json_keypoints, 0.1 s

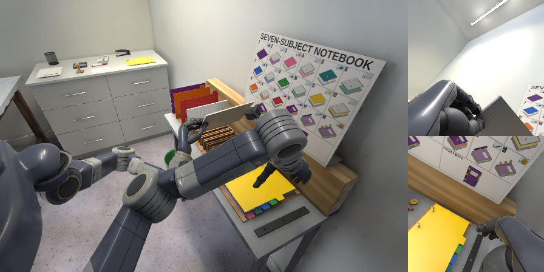R 612 -82 180, -9 20 -97, 99 -4 -10, 96, tips 15 -12 123, 21 106 124, 4 106 125, -13 107 122, -28 104 102. L 570 240 183, 97 16 20, 25 -74 -63, 0, tips 16 -41 124, 21 -54 126, 2 -52 124, -12 -52 120, -27 -51 109. Base. Camera 277 -320 594, 37 71 -60, 88 -47 -1
{"right": {"points": [623.4, -106.1, 296.8, 554.5, -79.8, 185.8, 669.8, -83.9, 173.9], "thumb": [14.9, -12.0, 123.1], "index": [21.1, 105.7, 124.2], "middle": [3.9, 106.3, 125.3], "ring": [-12.5, 106.7, 121.6], "little": [-28.1, 104.4, 102.2]}, "left": {"points": [454.0, 221.2, 160.0, 572.6, 232.4, 177.1, 567.7, 247.1, 189.7], "thumb": [15.7, -41.3, 123.9], "index": [21.4, -54.5, 126.3], "middle": [2.3, -52.3, 124.4], "ring": [-12.4, -51.7, 119.9], "little": [-27.2, -50.7, 109.0]}, "base": [0.0, 0.0, 0.000]}

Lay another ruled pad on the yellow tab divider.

{"right": {"points": [623.1, -106.1, 297.1, 554.2, -79.8, 186.0, 669.5, -83.9, 174.1]}, "left": {"points": [454.4, 167.9, 132.2, 572.1, 176.8, 156.0, 566.4, 188.4, 171.3], "thumb": [21.0, -81.4, 99.9], "index": [18.4, -26.5, 111.3], "middle": [4.5, -41.6, 119.0], "ring": [-12.2, -50.5, 119.3], "little": [-28.2, -49.7, 109.0]}, "base": [0.0, 0.1, 0.000]}
